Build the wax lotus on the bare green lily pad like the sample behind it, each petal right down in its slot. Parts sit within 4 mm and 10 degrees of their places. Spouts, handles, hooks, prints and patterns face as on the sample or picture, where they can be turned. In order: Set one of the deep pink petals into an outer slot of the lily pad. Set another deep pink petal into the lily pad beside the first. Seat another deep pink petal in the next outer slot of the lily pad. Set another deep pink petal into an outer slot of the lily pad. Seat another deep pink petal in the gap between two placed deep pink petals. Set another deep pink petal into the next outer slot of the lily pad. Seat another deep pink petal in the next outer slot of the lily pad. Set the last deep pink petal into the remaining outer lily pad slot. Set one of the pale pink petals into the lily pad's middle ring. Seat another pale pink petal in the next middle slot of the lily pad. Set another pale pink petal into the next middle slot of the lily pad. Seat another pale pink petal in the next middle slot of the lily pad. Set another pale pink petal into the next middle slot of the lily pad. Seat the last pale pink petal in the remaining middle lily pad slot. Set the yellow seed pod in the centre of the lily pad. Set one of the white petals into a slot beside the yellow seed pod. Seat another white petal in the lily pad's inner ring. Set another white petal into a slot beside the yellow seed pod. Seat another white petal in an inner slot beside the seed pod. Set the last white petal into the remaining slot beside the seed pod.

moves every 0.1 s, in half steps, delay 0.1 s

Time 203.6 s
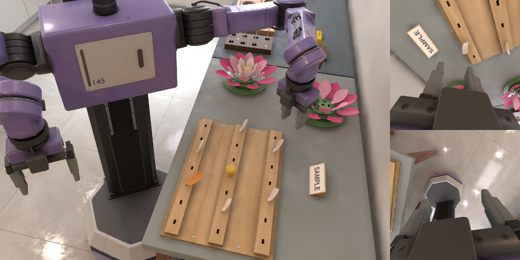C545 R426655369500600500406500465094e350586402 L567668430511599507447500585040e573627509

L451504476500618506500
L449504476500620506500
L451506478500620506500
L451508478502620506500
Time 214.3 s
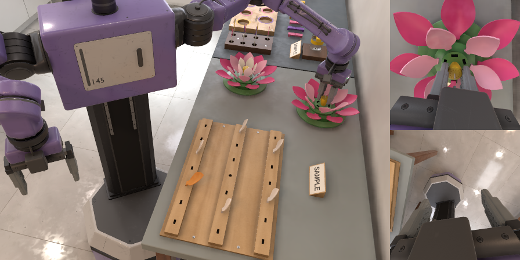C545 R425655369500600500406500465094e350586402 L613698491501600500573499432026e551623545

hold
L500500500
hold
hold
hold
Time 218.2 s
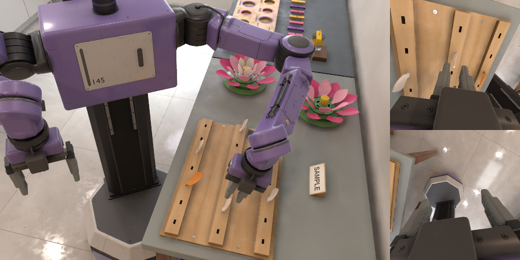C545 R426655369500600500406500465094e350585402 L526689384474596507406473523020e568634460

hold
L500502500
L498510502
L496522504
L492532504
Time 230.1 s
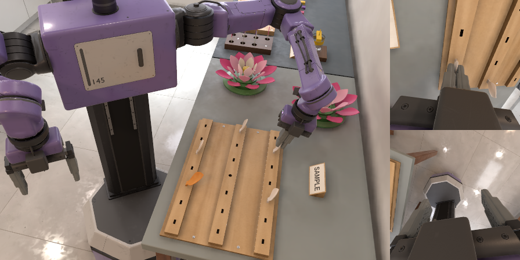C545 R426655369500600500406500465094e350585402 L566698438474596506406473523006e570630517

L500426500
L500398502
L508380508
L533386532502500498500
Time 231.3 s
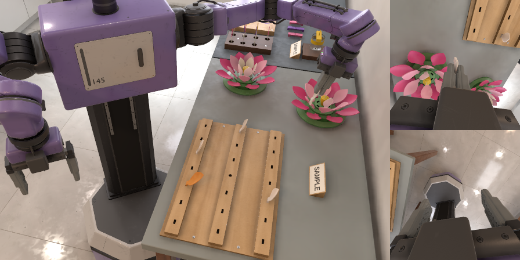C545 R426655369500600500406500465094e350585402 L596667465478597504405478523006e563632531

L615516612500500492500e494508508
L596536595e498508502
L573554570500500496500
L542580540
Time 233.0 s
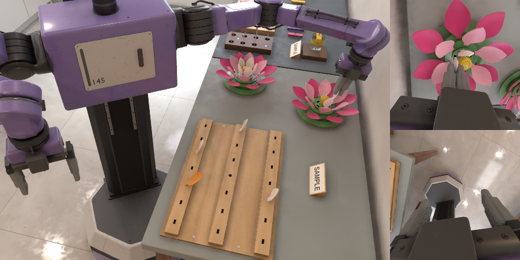C545 R426655369500600500406500465094e350586402 L621689489482598503404482521006e560638534

L500512498
L500514498
L500514500
L502514502
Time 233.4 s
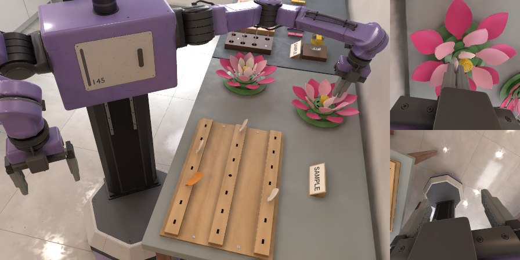C545 R426655369500600500406500465094e350586402 L620691489482598503404482520006e560639534

L502514502
L502514502
L502516500
L502516500
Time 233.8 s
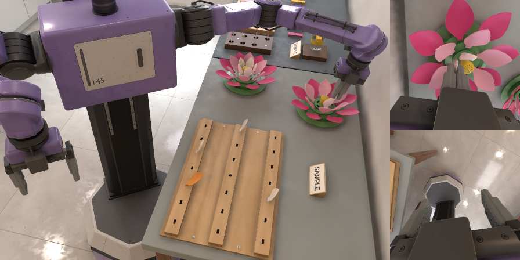C545 R425655369500600500406500465094e350585402 L620693489482598503404482520006e560639534

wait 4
L502502500
hold
hold
hold
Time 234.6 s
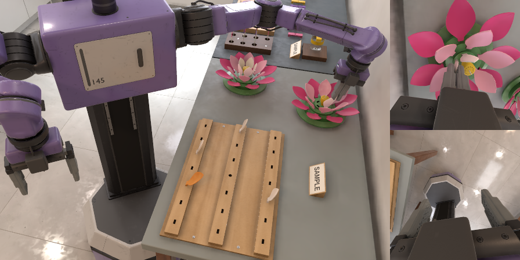C545 R426655369500600500406500465094e350586402 L621694489482598503404481520006e560639533

L500500500500500500500
hold
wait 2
L500500500500500500510
L500500500500500500507
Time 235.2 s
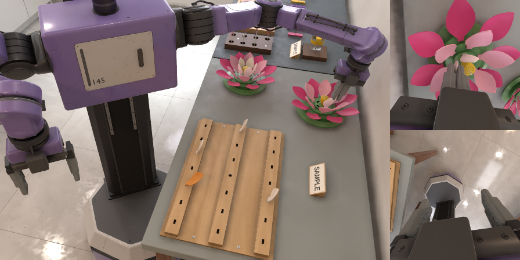C545 R426655369500600500406500465094e350586402 L621694489482598503404481520006e560639533

hold
hold
L500498500
L500486500
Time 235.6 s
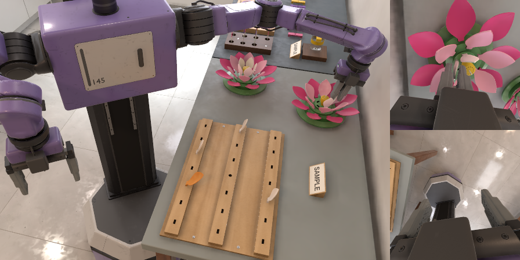C545 R426655369500600500406500465094e350586402 L621694489482598503404481520013e560639533

L500468500
L498432496500502498500
L497404486500510498507
L488388451498530496500
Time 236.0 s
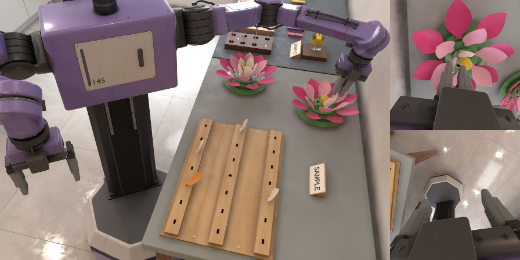C545 R426655369500600500406500465094e350586402 L621687489482598503404482521015e560638534

L480392417496554494500
L472416382494582490500
L468442366493602488500
L463466360491614488500
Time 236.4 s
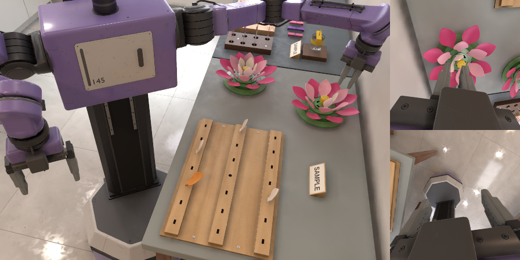C545 R426655369500600500406500465094e350585402 L617670474488599506416487553020e564634529

L459478360487618489500
L451488361484620491500
L443494361482620493500
L434498365482620497500
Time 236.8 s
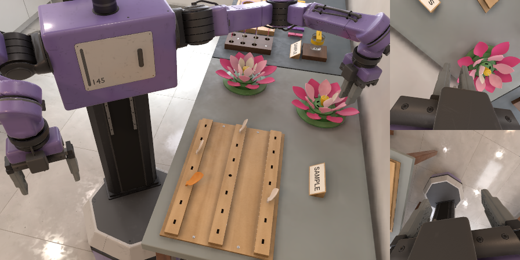C545 R426655369500600500406500465094e350585402 L610666450498600503471497596020e569632520

L426500366482620501500
L418500372482620505500
L410502377482620507500
L401504385483620511500
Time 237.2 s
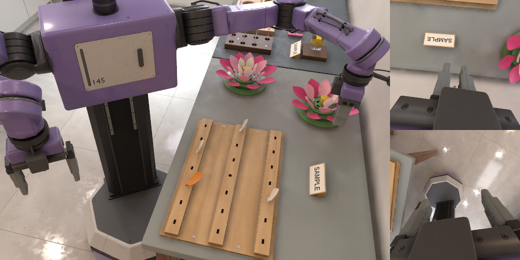C545 R426655369500600500406500465094e350585402 L596666427496600495542506591020e573627510

L395510391485620513500
L391518399487620515500
L389530402489618517500
L388546408493612518500e497492394
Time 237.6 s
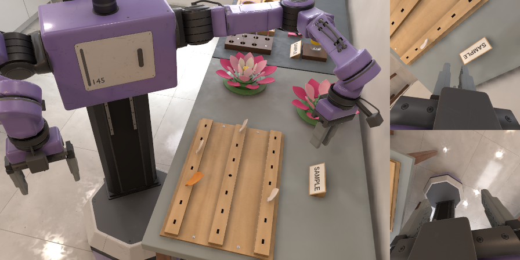C545 R426655369500600500406500465094e350585402 L578668408484599494591517539020e574622496

L394566417497600516500e491504391
L413586436497574512500e491520405
L438594455500548508500e491530435
L465582476498524504500e494526460
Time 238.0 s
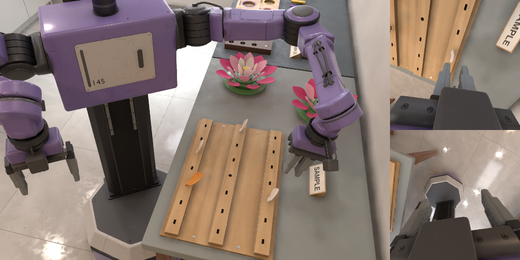C545 R426655368500600500406500465094e350586402 L561679395475597505595525484020e573621478

L485562489e497520480
L498534498e500514494
L500514500e500504498
Le502502502
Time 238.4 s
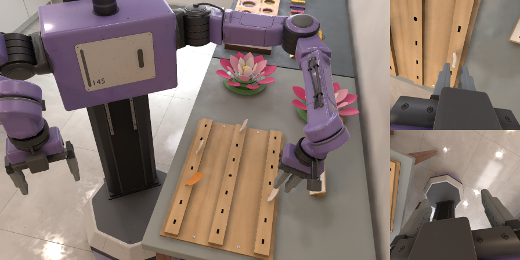C545 R426655369500600500406500465094e350586402 L558689393474596506594526477020e572625473

L500500500500500500500
hold
hold
hold
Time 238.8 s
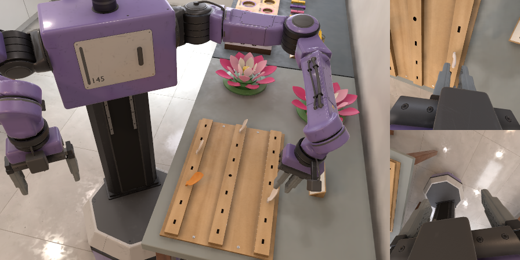C545 R426655369500600500406500465094e350585402 L558690393474596506594526477020e573625473

L496514502
L492528502
L490540504
L488540501
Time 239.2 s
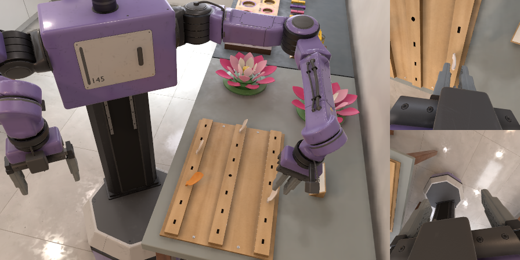C545 R426655369500600500406500465094e350585402 L557692393474596506594526477020e573626473

L492532504
L494520502
hold
hold
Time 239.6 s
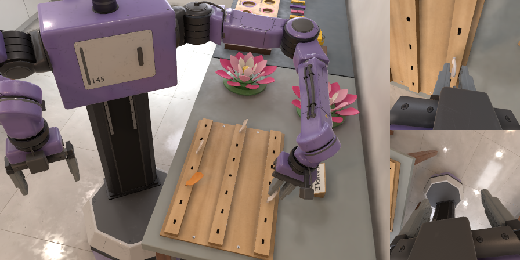C545 R426655369500600500406500465094e350585402 L556698393474596506594526477020e572628472

L500500500
L500500500500500500480
hold
hold
hold
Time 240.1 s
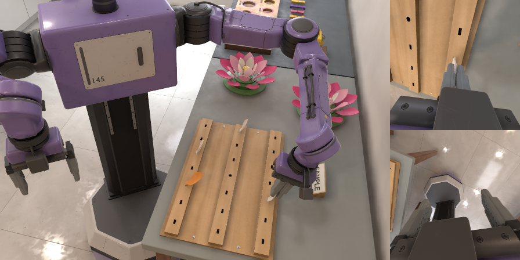C545 R426655369500600500406500465094e350585402 L555698393474596506594527477006e572628472

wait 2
L500490500
L500478500
L500452500
L500428502
L500398502
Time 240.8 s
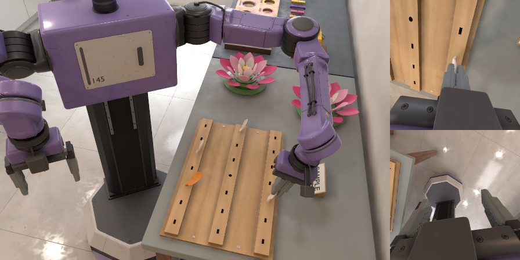C545 R426655369500600500406500465094e350585402 L556695393474596506594526477005e573627473

L504382508500494500500
L516386533500476500500e508474548
L531404562502452500500
L544436584502424500500
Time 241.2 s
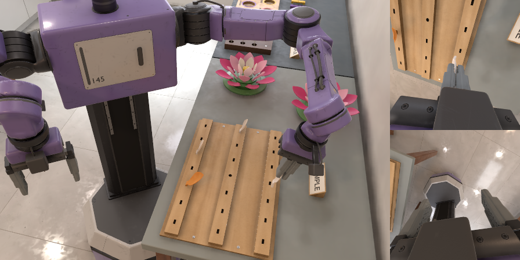C545 R426655368500600500406500465094e350585402 L556676395474597504595526481005e573621476

L550462593502402500500
L550484591502388500500
L548494586502382498500
L548500584502380498500
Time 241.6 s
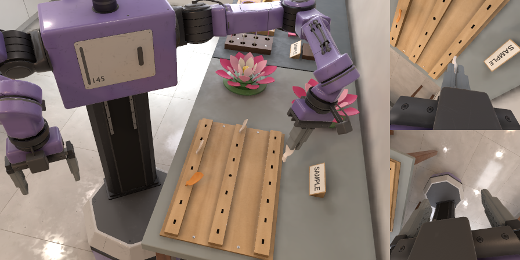C545 R426655369500600500406500465094e350585402 L565667410476597491591526531005e574622498

L550502585502380498500
L550502587504382500500
L552502589504382500500
L552500589504382500500e458530580
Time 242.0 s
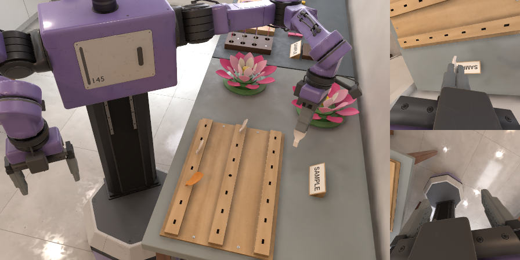C545 R426655369500600500406500465094e350585402 L573667424488597479548525584005e570630518

L552502591504380500500e456518574
L552500591504380500500
L552502593504382500500
L550500593504382500500
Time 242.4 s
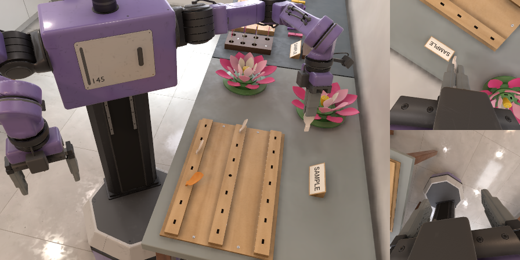C545 R426655369500600500406500465094e350585402 L582667440504597477481523595005e562634532

L549502595504382502500
L547500594504382502500
L547500596504382502500
L545500596502382502500
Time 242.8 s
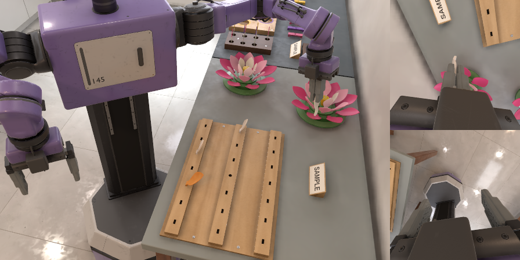C545 R426655369500600500406500465094e350585402 L591667456516598487423521560005e555634540

L547502598502382502500
L549508606500390502500
L553516613500402502500
L545534600500428502500
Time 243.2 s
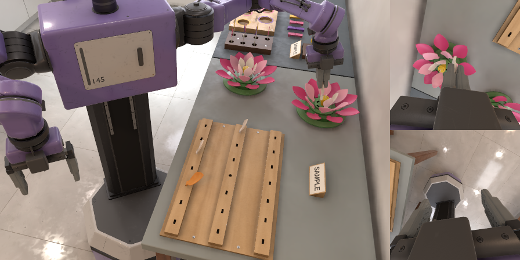C545 R426655369500600500406500465094e350585402 L599667473520598501402520496005e550629546

Re500500498 L534554578502456500500e475514519
L520578543502480500500
L509590516
L502580502
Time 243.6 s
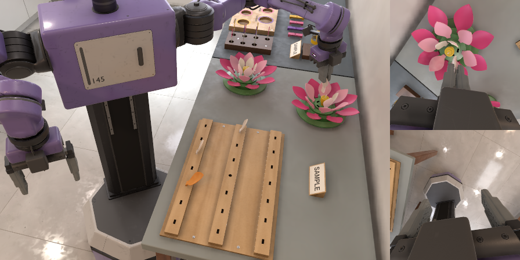C545 R426655369500600500406500465094e350585402 L606675488517598508409519463005e545630550

L500558500
L500530500
hold
hold
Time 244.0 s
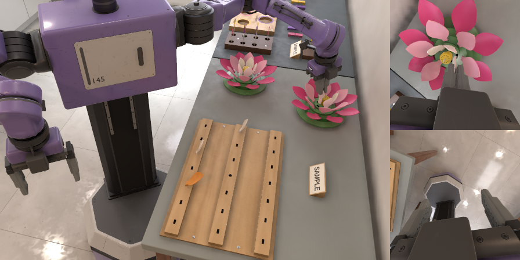C545 R426655369500600500406500465094e350585402 L606687488517598508409519463005e545632550

hold
L498500500
L498504500
L498508500
L498512498
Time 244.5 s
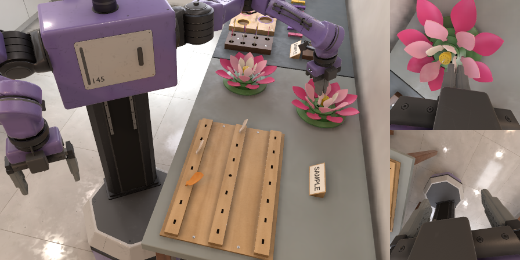C545 R426655369500600500406500465094e350585402 L606688488518598508409519463005e544632550

L498514498
L500514498
L500514500
L500512500
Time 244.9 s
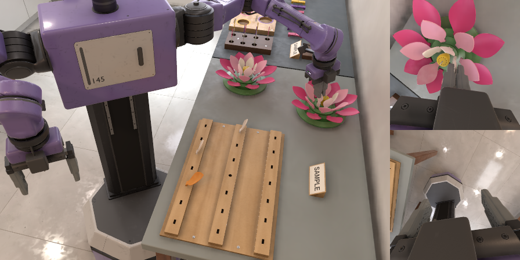C545 R426655369500600500406500465094e350585402 L606690488517598508409519463005e545633550

L498512500
L498514500
L500516500
L500516500
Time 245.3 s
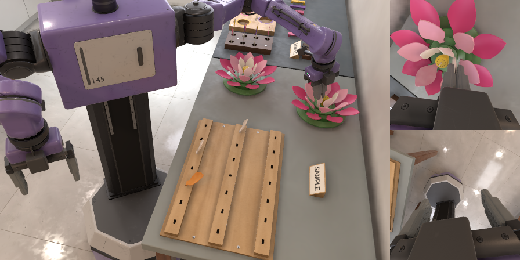C545 R426655369500600500406500465094e350585402 L606692488518598508409520463005e545633550

L500516500
hold
hold
hold
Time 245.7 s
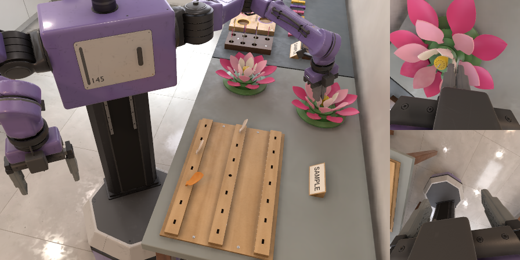C545 R425655369500600500406500465094e350585402 L606694488518598508409520463006e545633550

hold
L502502500500500500500
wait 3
L500500500
hold
hold
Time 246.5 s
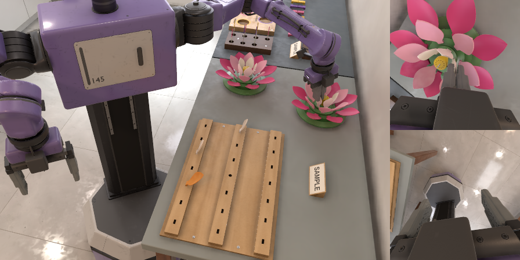C545 R425655369500600500406500465094e350585402 L606694488518598508409520463006e545633550

hold
L500500500500500500510
L500500500500500500507
hold
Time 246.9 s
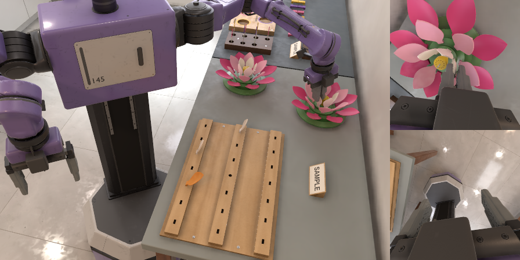C545 R426655369500600500406500465094e350585402 L606694488518598508409520463014e545633550

hold
L500498500
L498488500498500502500
L492472498
L484444491500504502500
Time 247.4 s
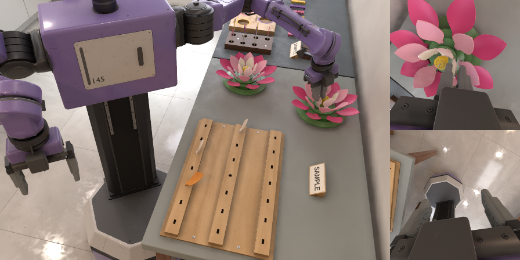C545 R426655369500600500406500465094e350585402 L606693488518598508409519463013e544633550

L475422477500510500508
L461420444500526498500
L446434409500548498500
L437458385500578498500
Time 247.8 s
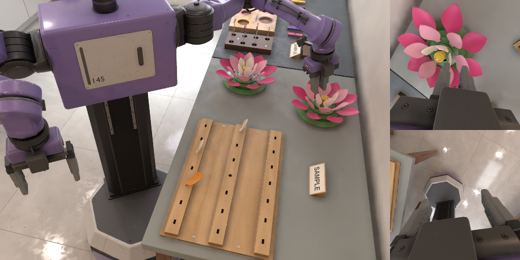C545 R426655369500600500406500465094e350585402 L601680483519598506406519471021e544630550

L436476377500600498500e542518464
L436490379500614498500e542528460
L435496385500620498500
L433498391498622498500
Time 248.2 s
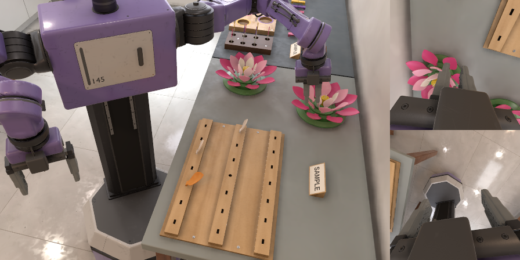C545 R426655369500600500406500465094e350585402 L590676462520598494406521528021e551632545

L431500395498622500500
L427500396498622500500
L425500398498620500500
L421500400496620500500
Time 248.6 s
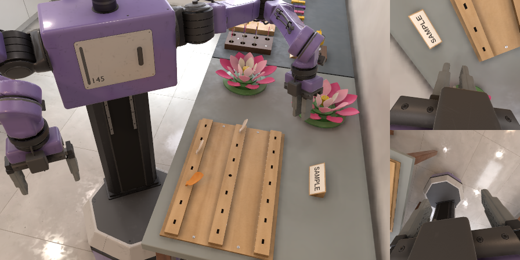C545 R426655369500600500406500465094e350585402 L577676443511598482450521584021e559634536

L417500404496620500500
L410500410496622502500
L408500413496622502500
L404500417496622502500
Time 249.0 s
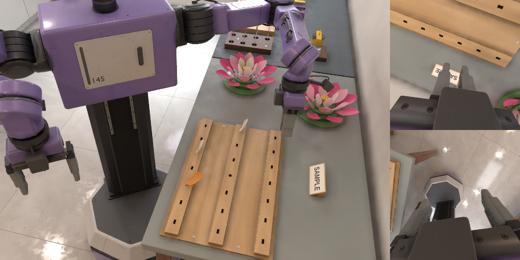C545 R426655369500600500406500465094e350585402 L562676427496598478519522596021e567632524

L404500421496622502500
L401498427498620504500
L399500431498620504500
L397500435498620504500e510470366
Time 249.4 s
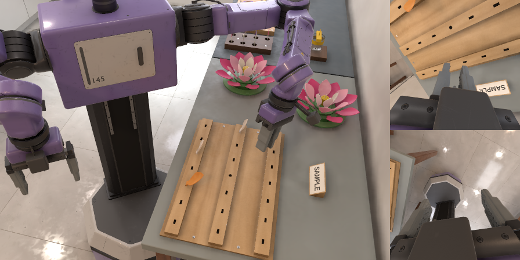C545 R426655369500600500406500465094e350585402 L545676413481597486578524558021e573626506

L395500435498620504500
L387500432500616504500
L381500430500608504500
L381502432500584502500
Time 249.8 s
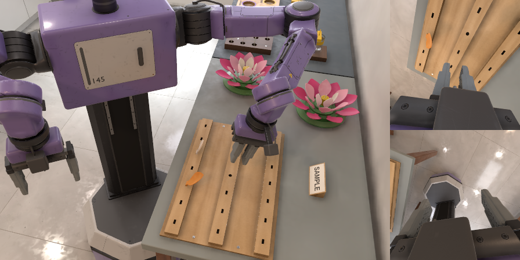C545 R426655369500600500406500465094e350585402 L527676402475597503596526492021e574620481

L391504441498556502500
L418510456498528502500
L449512472
L477510485
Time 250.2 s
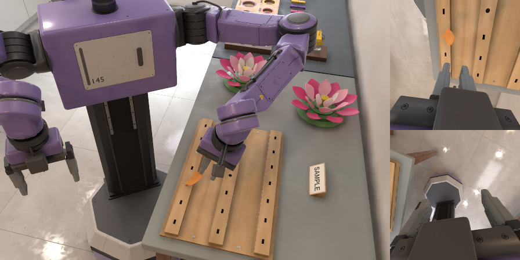C545 R425655368500600500406500465094e350585402 L509677392476596511588526460021e567617459

hold
hold
hold
L500500500500500500500 B499500501
B490500508
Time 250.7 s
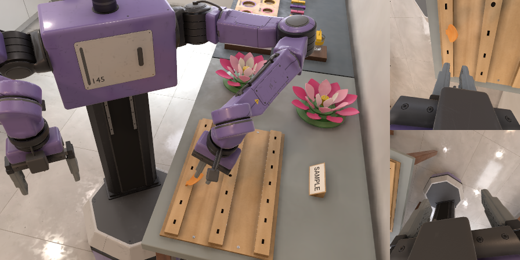C545 R426655369500600500406500465094e350585402 L507678391476596511588527460021e565617456

B475500520
L500498506 B459499534
R499494512 B448498543
L499494512 B443497547
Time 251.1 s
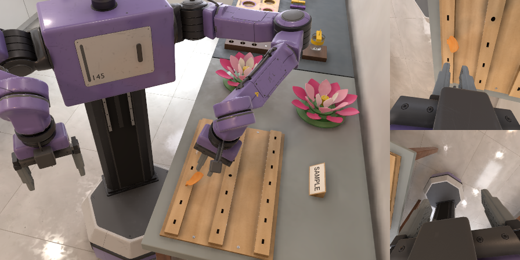C545 R428656375500600501408500461094e351585406 L509678401475596511589527464021e563617470

B445498544
B454498535
B469499523
R500502494 B486500511
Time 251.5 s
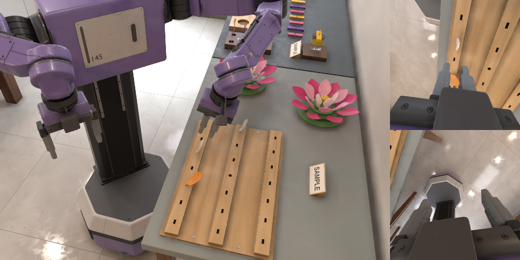C545 R433655396500600500414500450094e353585415 L509677433474596506593526476021e555617506

R500502494 L502504492
R502504492
hold
hold
